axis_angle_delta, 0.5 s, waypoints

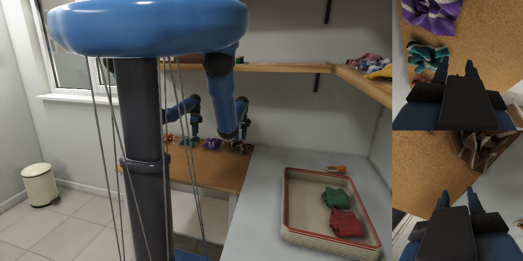R 567 -233 913, 0 0 -100, 73 -68 0, 44. L 591 64 908, 3 1 -100, -99 -13 -3, 42. Base. Camera -774 -432 1460, 88 32 -35, 33 -94 -2

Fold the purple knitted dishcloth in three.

right position: 3.2 5.0 -0.4; rotation: 0.01 0.00 1.00 24.8; gripper: 4.1
left position: 1.4 -3.0 -0.6; rotation: -0.01 0.00 -1.00 7.6; gripper: 3.8
base: 0.0 0.0 0.0
